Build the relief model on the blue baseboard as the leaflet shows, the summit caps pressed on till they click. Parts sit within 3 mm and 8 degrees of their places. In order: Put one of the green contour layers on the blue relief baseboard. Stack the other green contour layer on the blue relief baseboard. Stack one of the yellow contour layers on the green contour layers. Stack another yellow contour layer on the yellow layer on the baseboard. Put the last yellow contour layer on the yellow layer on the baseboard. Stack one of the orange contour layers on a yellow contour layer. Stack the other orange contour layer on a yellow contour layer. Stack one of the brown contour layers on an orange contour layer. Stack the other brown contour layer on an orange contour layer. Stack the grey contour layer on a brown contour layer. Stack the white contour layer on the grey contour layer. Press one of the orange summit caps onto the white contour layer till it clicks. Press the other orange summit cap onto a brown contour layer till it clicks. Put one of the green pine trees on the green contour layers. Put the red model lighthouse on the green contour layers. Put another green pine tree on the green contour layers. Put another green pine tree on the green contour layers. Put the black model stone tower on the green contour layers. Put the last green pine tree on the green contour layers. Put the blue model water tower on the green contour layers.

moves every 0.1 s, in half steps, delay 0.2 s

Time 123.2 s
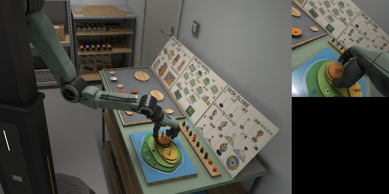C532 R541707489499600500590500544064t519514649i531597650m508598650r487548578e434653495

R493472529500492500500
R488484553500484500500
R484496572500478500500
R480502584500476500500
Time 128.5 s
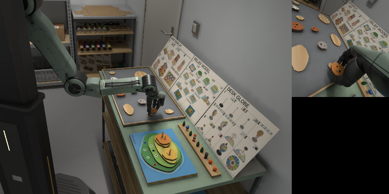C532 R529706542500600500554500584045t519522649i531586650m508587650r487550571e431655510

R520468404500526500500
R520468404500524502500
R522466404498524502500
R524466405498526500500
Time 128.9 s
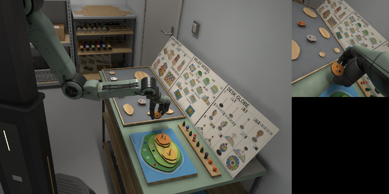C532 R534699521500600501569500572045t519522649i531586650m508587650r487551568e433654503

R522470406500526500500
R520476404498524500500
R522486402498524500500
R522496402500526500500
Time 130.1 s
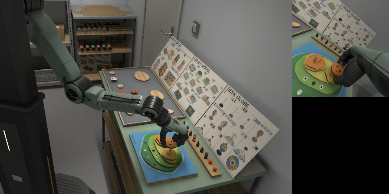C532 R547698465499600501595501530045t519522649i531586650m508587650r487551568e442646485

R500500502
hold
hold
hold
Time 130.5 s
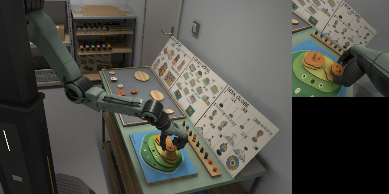C532 R547699464499600500595501531045t519522649i531586650m508587650r487552568e442646485

hold
R500500500500498500500
R502502502500496500500
R502506500
R500510500
R500512500
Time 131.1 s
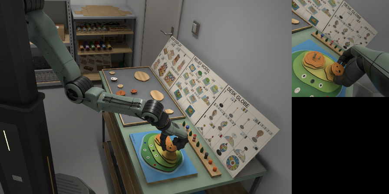C532 R547700464499600500595501532045t520522649i531586650m508587650r487552568e442646485

R498514502
R500516502
R500516500
R500514500
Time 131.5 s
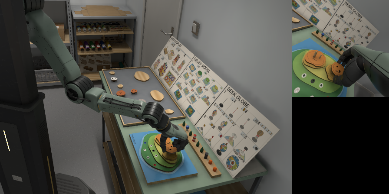C532 R547703465499600500595501532045t520522649i531586650m508587650r487552568e442646485

R498514500
R500510500
R500508500
hold
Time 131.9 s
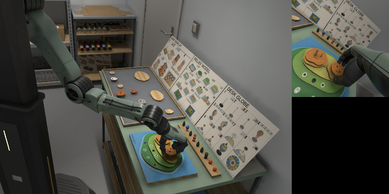C532 R547706465499600500595501532045t520522649i531586650m508587650r487552568e442646485

hold
hold
Rt501510499i499496499m500495499
Rt501500500i500499500m500499500
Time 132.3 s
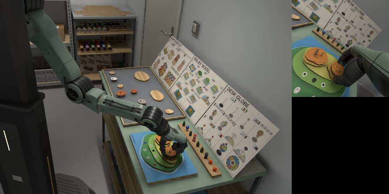C532 R547707465499600500595501532045t520522649i531586650m508587650r487552568e442646485

Rt500499500i500501500m500501500
hold
Rt499500500i500501500m500501500
Rt500499500i500501500m500501500
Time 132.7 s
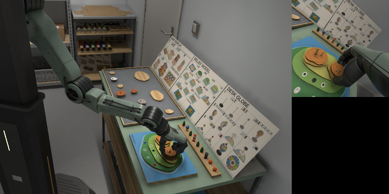C532 R547707465499600500595501532049t520520649i531587650m508588651r487552568e442646485

R500500500t500496500i500505500m500505500r500500501
Rt500493500i500509500m500509500r500498505
Rt500492500i500510500m500510500r500499506
Rt500496500r500499506
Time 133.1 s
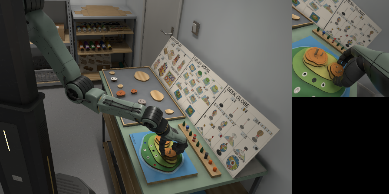C532 R547707465499600500595501532058t519516649i531593650m508593651r487551569e442646485

Rt500499500m500502500r500499506
Rm500500499r500498505
Rr500499504
hold
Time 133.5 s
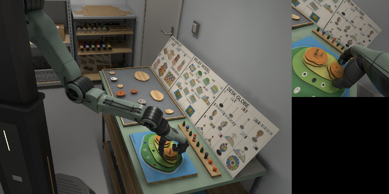C532 R547707465499600500595501532068t519512649i531599650m508599650r487549578e442646485

hold
hold
R497490504
R492472513
R484464532500504500500
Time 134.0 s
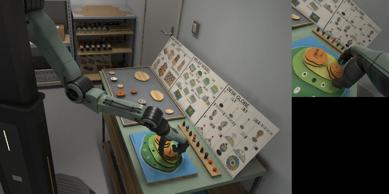C532 R547706465499600500595501532068t519512649i531599650m508599650r487549580e442646485

R474468552500508500500
R464472571500510500500
R460472584500512500500
R457476590502514500500
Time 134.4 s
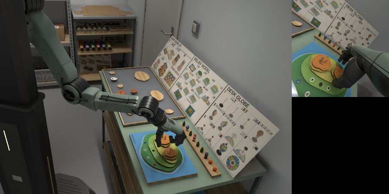C532 R542699475500600500596500527068t519512649i531599650m508599650r487549580e434652492

R454480593502514502500
R452488593500514502500
R454500595500514500500
R453508597502512500500
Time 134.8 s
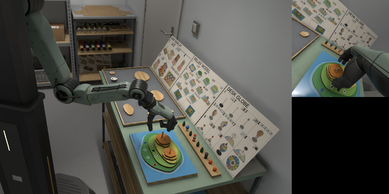C532 R532694495500600499599500516068t519512649i531599650m508599650r487549580e421659502

R451510597502512502500
R452510595502514502500
R454510593500514500500
R454508593500512500500
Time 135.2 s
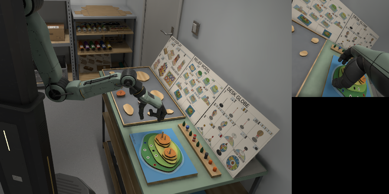C532 R521696517500600500600500505068t519512649i531599650m508599650r487549580e408663509

R454508595502512500500
R454510595502514500500
R454510595502514502500
R452510593502512502500
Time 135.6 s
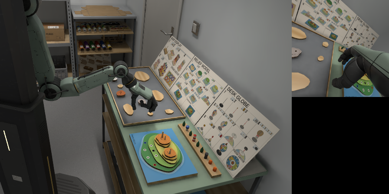C532 R510698538501600500600499495068t519512649i531599650m508599650r487549580e400664512

R452510593500512500500
R454508595500512500500
R454508595502512502500
R454508593502514502500
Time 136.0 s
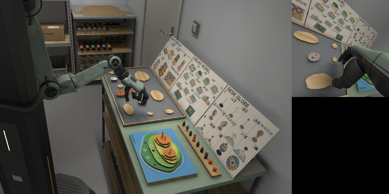C532 R499700559501600499599499484068t519512649i531599650m508599650r487549580e398664515

R454510593502514502500
R454508593502512502500
R454508593502512502500
R457508588502512500500
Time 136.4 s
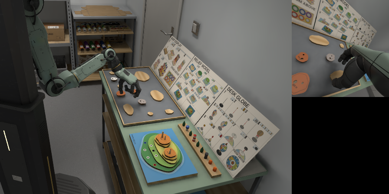C532 R489702580500600500596500474068t519512649i531599650m508599650r487549580e401663522

R463506577500510500500
R470506564500508502500
R474504550502506502500
R484502534
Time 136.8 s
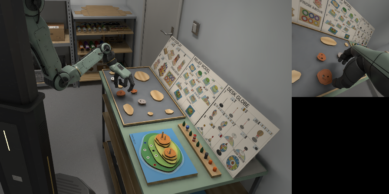C532 R480703597501600500594499465068t519512649i531599650m508599650r487549580e403661533

R493500513
hold
R500500498
hold
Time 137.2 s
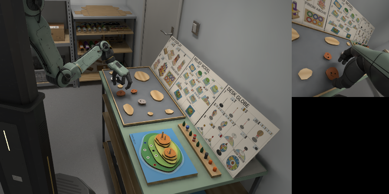C532 R478704602500600500593500464068t519512649i531599650m508599650r487549580e404660536

hold
hold
hold
R500514500
R500530500
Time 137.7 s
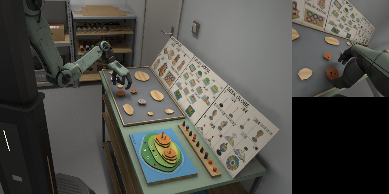C532 R478704602500600501593500464068t519512649i531599650m508599650r487549580e404660535

R498536500
R498536500
R500534502
R500530500
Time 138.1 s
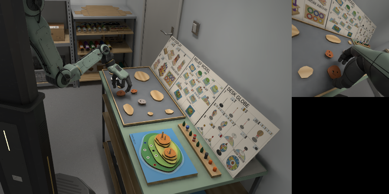C532 R478711602500600500593500464068t519512649i531599650m508599650r487549580e404660535

R500526500
R500520500
R500510500
hold
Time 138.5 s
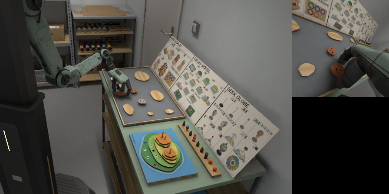C532 R478717602500600500593500464068t519512649i531599650m508599650r487549580e403660535

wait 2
Rt500503500i500497500m500497500
Rt500505500i500495500m500495500
Rm500495500
Rt500504500i500495500m500495500
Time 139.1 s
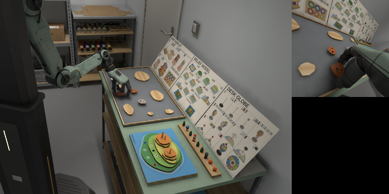C532 R478717602500600501593500464062t519515649i531596650m508596650r487549580e403660535

Rt500504500i500494500m500495500
Rt500504500i500494500m500495500
Rt500499500i500498500m500495500
Rt500503499i499497499m500499499
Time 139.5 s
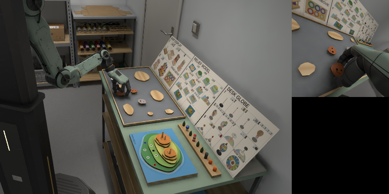C532 R478717602500600501593500464053t519518649i531590650m508590650r487549580e403660535

Rt501511499i499494499m500497499r500500497
Rt501519497i499492498m500495498r500500496
R500492500t501519497i499491498m500493498
R501474496t501519497i499489498m500492498r500500497
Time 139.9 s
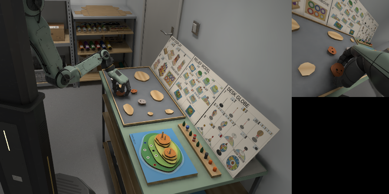C532 R478717602500600501593500464051t519519649i531589650m508589649r487549577e403660535

R507462485r500500497
R518462467500496500500r500500497
R530470447500490500500r500501497
R540480428500486500500r500501497
